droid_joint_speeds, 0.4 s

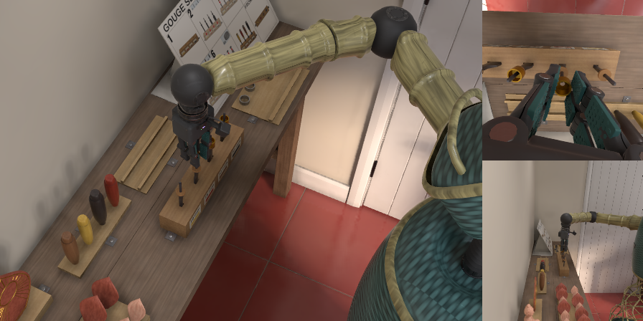R joints 86 28 96 105 88 95 -110, 692 24 177, 0 -1 -100, -12 99 -1, 19. Torso joints 628. Base. Camera -61 630 1497, 41 -41 -81, -68 -74 3

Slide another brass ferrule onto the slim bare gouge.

[0.00, 0.01, 0.00, 0.00, 0.00, 0.00, -0.01, 1.00, 0.000, 0.000, 0.000, 0.000]
